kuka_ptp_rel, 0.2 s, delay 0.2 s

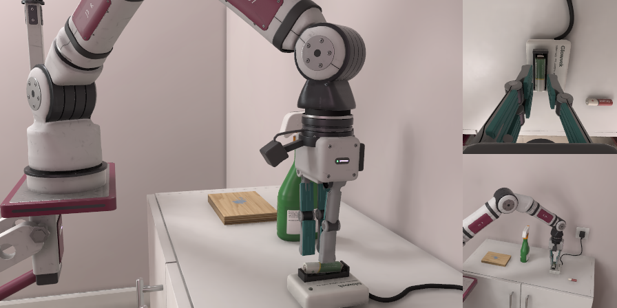R joints 59 47 9 79 -9 55 -50, 668 -501 69, -1 -1 -100, 3 -100 1, 19. Torso joints 345. Camera 409 -1038 303, 24 95 -19, 97 -24 0

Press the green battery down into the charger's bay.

PTP_REL {A1 0.06, A2 0.03, A3 0.02, A4 -0.15, A5 0.04, A6 0.15, A7 -0.08}
GRIP(0.0)
